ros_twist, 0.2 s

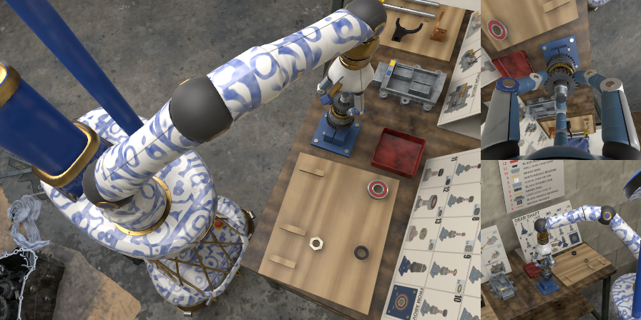R 378 455 175, 1 -1 -100, -80 60 -1, 48, tips 0 -32 146, 27 16 146, -28 16 146. Base. Camera 511 -13 919, -32 27 -91, 83 55 -13

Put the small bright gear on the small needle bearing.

twist: {linear: {x: 0.000, y: 0.001, z: -0.054}, angular: {x: 0.00, y: 0.00, z: 0.00}}
gripper: {position: 0.033}
thumb: {thumb_x: 0.000, thumb_y: -0.011, thumb_z: 0.004}
index: {index_x: 0.012, index_y: 0.006, index_z: 0.008}
middle: {middle_x: -0.012, middle_y: 0.007, middle_z: 0.006}
cmd_vel: {linear: {x: 0.000, y: 0.000}, angular: {z: 0.00}}
